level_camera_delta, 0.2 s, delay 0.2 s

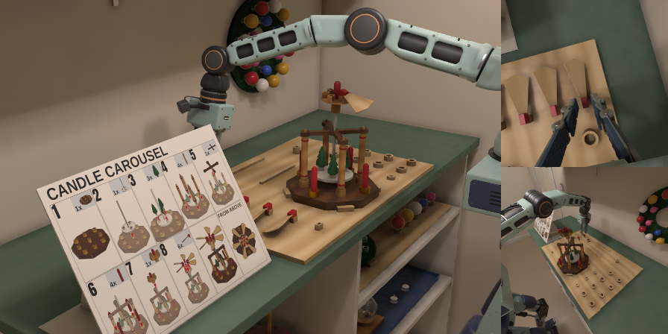R -122 583 1510, -17 97 -16, -81 -5 59, 28. Base. Camera 649, 0 35 94, 100 0 0

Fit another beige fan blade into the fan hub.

R500511500500500500472 B500500500
